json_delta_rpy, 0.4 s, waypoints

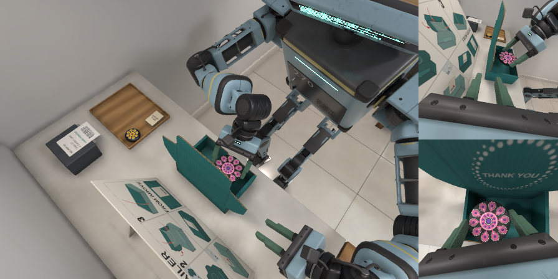R 536 42 115, 44 21 -87, 44 -90 0, 88. L 596 241 183, 13 -86 -50, -99 -15 0, 30. Base. Camera 800 224 811, -34 -36 -87, -79 61 6

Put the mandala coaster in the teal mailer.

{"right": {"position": {"x": 18.4, "y": 3.9, "z": -67.3}, "rotation": {"roll": -1.9, "pitch": 4.1, "yaw": -0.6}, "grip": 0.71}, "left": {"position": {"x": 0.2, "y": -0.1, "z": -0.4}}}
